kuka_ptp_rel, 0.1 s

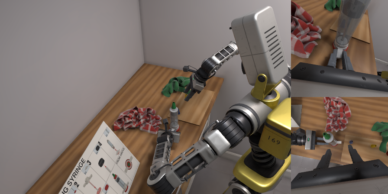R joints 103 26 -95 117 -104 68 50, 419 14 215, 38 30 -87, 70 -71 6, 54. L joints 29 62 -64 113 -102 18 -27, 415 129 25, 45 -72 -53, -85 -53 0, 17. Torso joints 463. Base. Camera -256 816 1036, 62 -48 -62, -66 -75 -8

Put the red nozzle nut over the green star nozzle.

R: PTP_REL {A1 -0.16, A2 3.46, A3 -0.87, A4 -0.55, A5 2.73, A6 -0.37, A7 -8.40}
L: GRIP(0.0)
